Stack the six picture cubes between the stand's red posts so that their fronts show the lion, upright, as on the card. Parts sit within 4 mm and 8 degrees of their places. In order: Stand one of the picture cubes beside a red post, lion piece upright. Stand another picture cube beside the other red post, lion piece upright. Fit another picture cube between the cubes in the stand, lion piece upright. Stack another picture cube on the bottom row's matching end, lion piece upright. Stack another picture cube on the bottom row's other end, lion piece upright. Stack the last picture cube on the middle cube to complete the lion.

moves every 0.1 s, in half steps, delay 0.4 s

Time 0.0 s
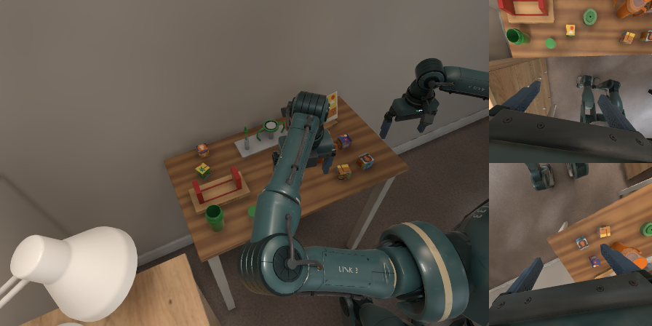C552 R607686415500600500401500485110e679641395 L524661363501600500599499516110e501618293

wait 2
L498502498
L493504495502498498500
L488508492501496496500e493516487
L485512489501494496500e493518483
L485516489501494496500e490524482
L485520487503494493500e488532480
L485524487502494491500e485540478
L487528486502496489500e484546483
L494534489502498489500
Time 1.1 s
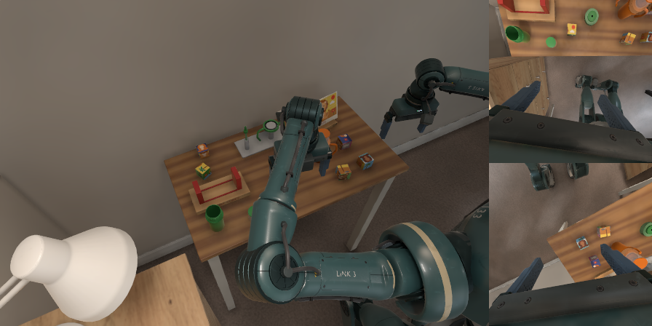C552 R607686415500600500401500485110e679641395 L522663361503600501598497518110e499621290

L501538494502500487500
L506540499502502487500e484558499
L515542503502504487500e484562509
L522540508502508489500e485562517
L531538512500512492500e485560529
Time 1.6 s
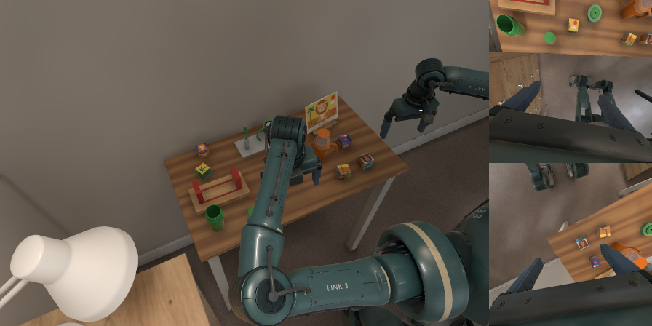C552 R607686415500600500401500485110e679641395 L519670358512599503597488522110e495633285

L538536517500516492500e487554537
L543532520501518494500
L547528521502520498500e494544550
Re500496498 L549524523502522502500e497532556
L549518523503524504500e497520558
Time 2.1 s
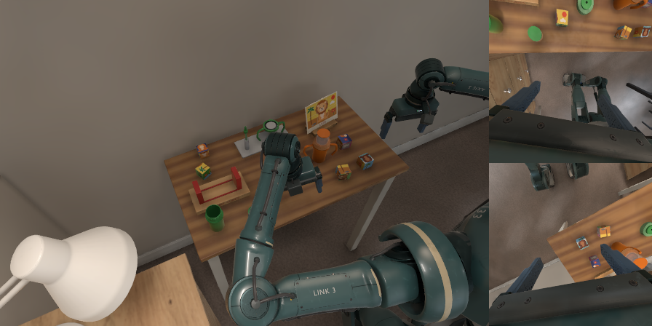C552 R607686415500600500401500485110e679641395 L523681359523597504596477516110e491649288

L554512524503526505500e501512567
L549508523502524510500e503502565
L542506518502522512500e506496560
L538504515502522512500e507488554
L531502512503520514500e507484547
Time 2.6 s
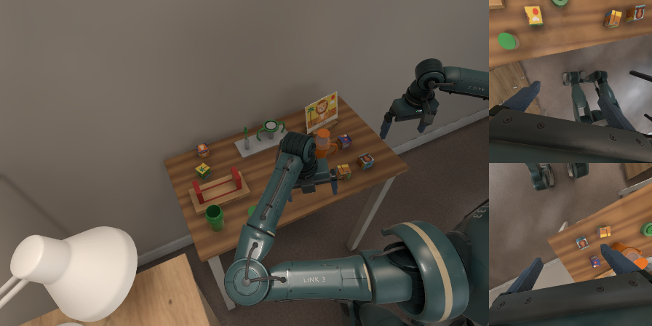C552 R607687415500600500401500485110e679641395 L536688365524597501597476497110e490659302

Re500502500 L527500511503518514500e508480541
L522500508503516514500e509480535
L516498507502512512500e507480527
L511498506502510510500e506482521
L509498504502508508500e505486517
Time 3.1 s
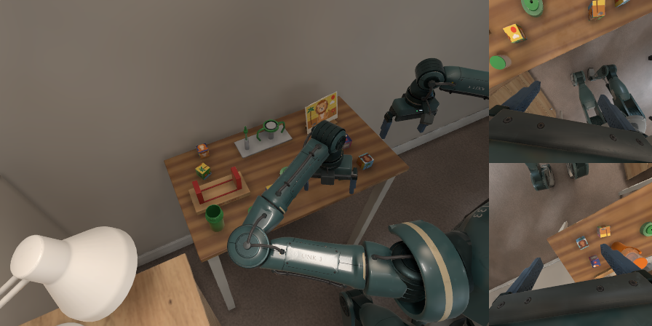C552 R607686415500600500401500485110e679640395 L547690370513599498596487476110e492658318

L505500503501504506500e504492511
L502500502501502504500
hold
L500498500
hold
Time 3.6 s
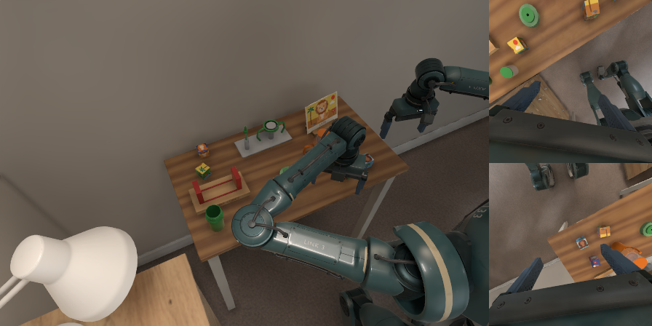C552 R607686415500600500401500485110e679641395 L551689372502600499594498465110e494653325

hold
hold
B502502502
B506506506
B510512510
B513516513
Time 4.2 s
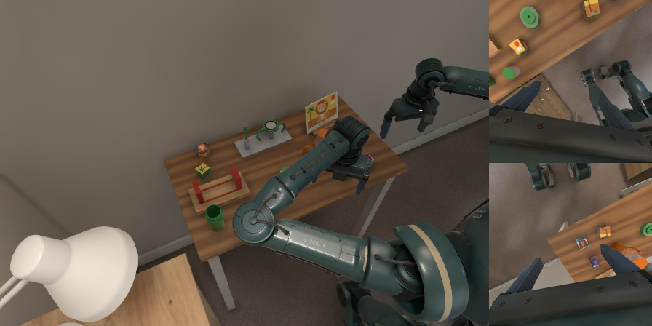C552 R607686415500600500401500485110e679641395 L551689372500600500593500464110e494652326

B517520517
B520524521
B523528524
B526531526
B528533528
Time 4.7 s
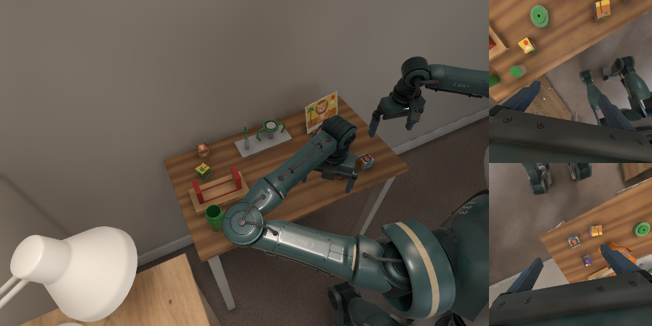C552 R597686418500600500402500482110e672641399 L543689373500600500594500467110e488652326

B529535530
B530537532
B531538533
B532539533
B532538532
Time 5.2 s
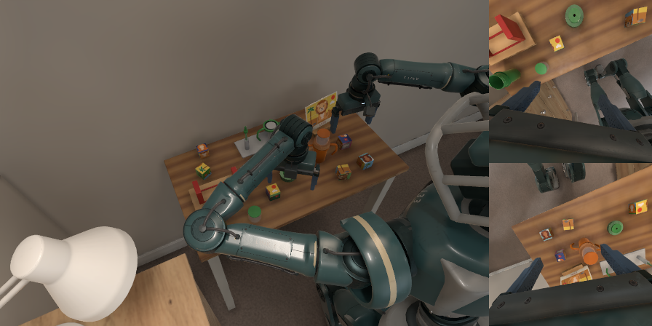C552 R567686426500600500404500472110e645641413 L517689375500600500597500477110e469652323

B531537532
B529536531
B528534529
B526531526
B523528524
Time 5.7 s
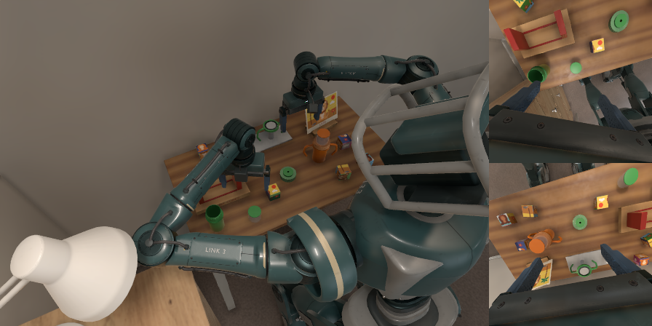C552 R528686430500600500408500461110e607641427 L484689374500600500599500489110e443652316

B520525521
B517521518
B514516515
B511512511
B507507506
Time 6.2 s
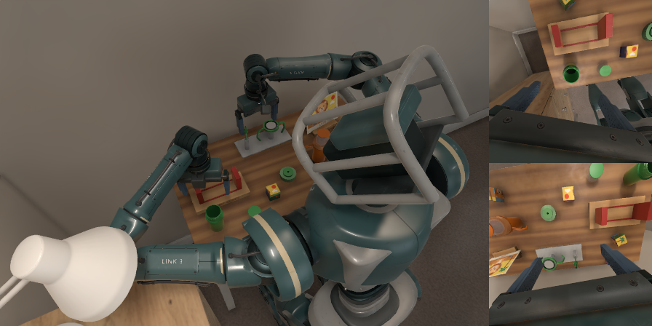C552 R495686431500600500413500452110e573641436 L458689370500600500600500499110e422652308

hold
hold
hold
hold
hold
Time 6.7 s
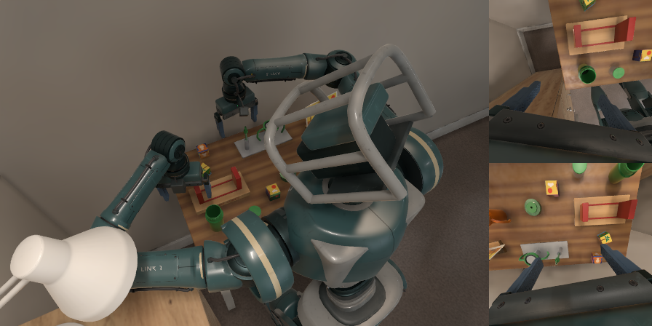C552 R482686430500600500415500448110e557641439 L447689368500600500600500503110e413652304

R524506497498524500460
R550514496498550498460
R575518495496574499460
R586518491495588497500
R592516490495594495500
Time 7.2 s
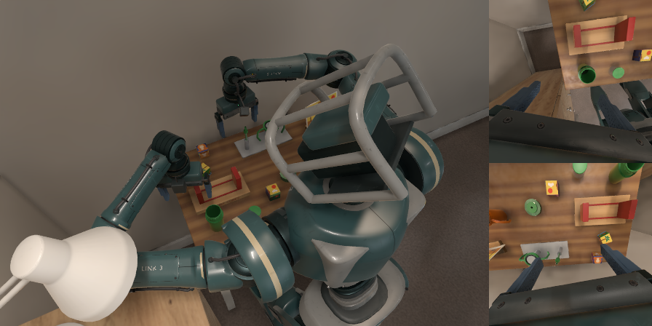C552 R483686430500600500414500450110e557641439 L447689368500600500600500503110e413652304

R594514491495594495500
R596512491495596495500e595494506
R594512491495596493500
R594512491494594491500
R594512491494594491500
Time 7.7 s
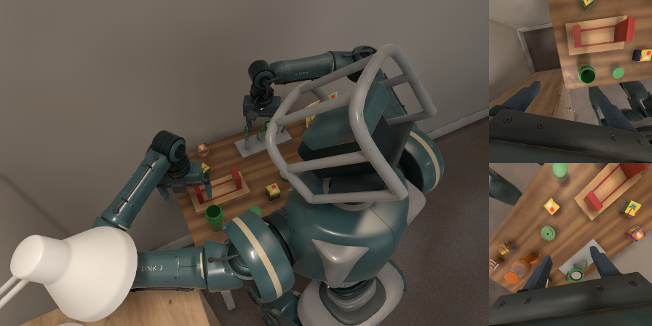C552 R504691428500600496403501523069e575642444 L447689368500600500600500503110e413652304

R594512491496594489500
R594512491495594487500e593506475
R594514491495596487500e593506467
R590516490497594486500e588510462
R586522491497594484500
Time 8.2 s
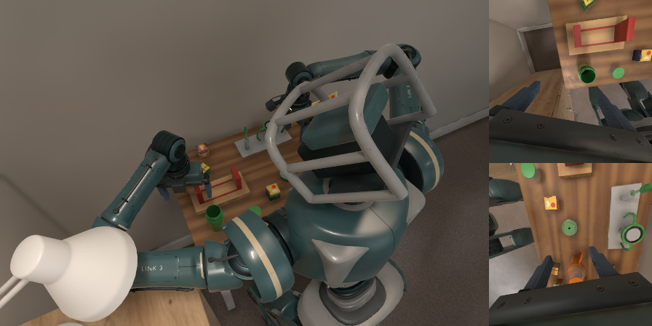C552 R528694426500600491449508586069e602643444 L447689368500600500600500503110e413652304

R582530492497594484500
R574540493497594484500
R566550493496594482500
R558562493496592480500
R548572495498586482500
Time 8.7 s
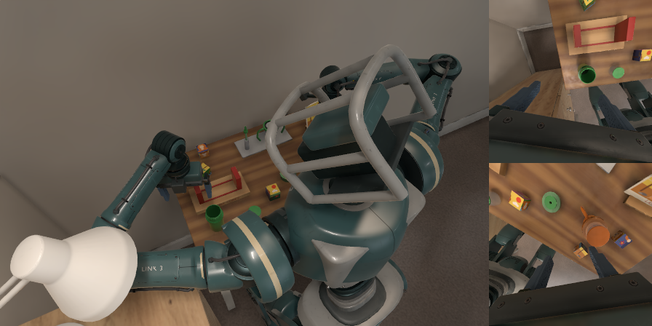C552 R555699424502599485544512589069e627646435 L447689368500600500600500503110e413652304

R533570491499562486500
R519560492498536492500
R507536495499516496500
hold
hold
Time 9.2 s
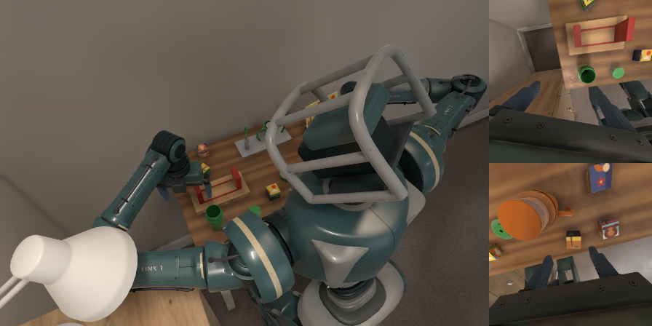C552 R571716422503598480596502526069e643655423 L447689368500600500600500503110e413652304

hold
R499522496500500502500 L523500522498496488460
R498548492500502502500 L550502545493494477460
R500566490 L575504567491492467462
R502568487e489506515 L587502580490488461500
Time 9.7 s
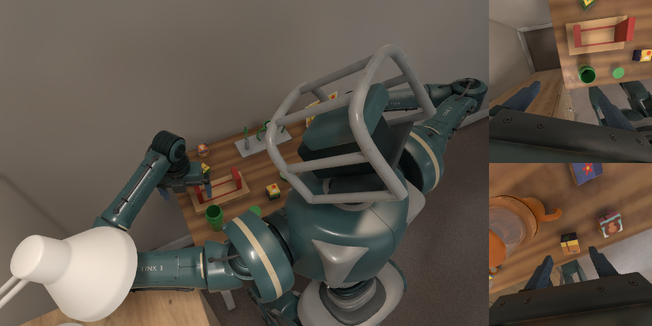C552 R573722421504598479599500516069e645657422 L447689368500600500600500503110e413652304

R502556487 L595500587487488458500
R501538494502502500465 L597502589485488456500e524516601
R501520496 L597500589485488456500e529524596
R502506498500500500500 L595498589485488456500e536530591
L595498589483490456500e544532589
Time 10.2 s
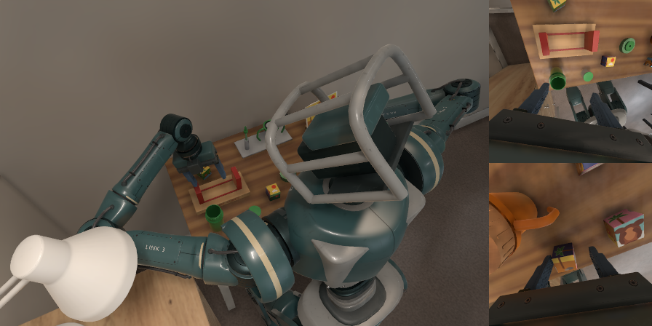C552 R573736418503598479599500515069e643659424 L464689384527596494596474512074e413654321

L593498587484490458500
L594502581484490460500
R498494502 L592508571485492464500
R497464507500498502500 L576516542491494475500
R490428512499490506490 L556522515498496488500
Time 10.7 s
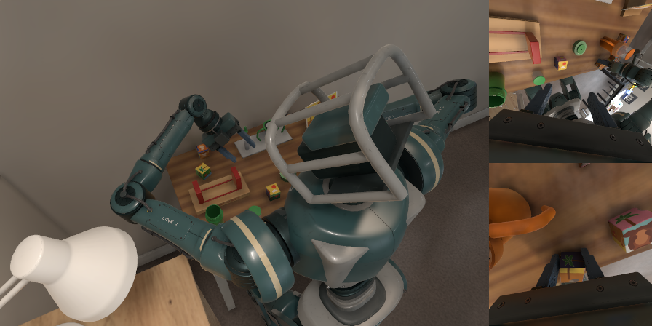C552 R573740417503598479599500514041e642660425 L490689408563576484577442527068e422660347

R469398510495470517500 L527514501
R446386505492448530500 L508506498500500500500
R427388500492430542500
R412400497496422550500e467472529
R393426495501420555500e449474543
